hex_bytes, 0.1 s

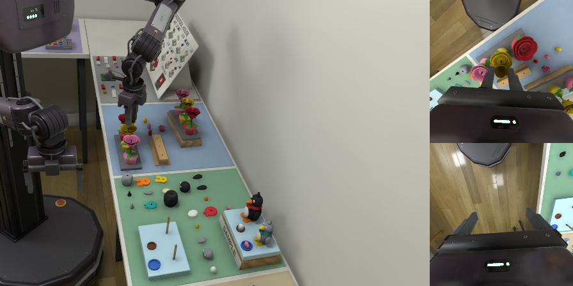R -297 802 805, 0 100 0, 97 0 26, 110. L -159 822 1191, 0 100 0, 33 0 95, 29. Base. Camera 975, 10 59 80, 99 -16 0

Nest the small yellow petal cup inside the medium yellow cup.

8008008008008008000008187FA819800800800BFA800800800
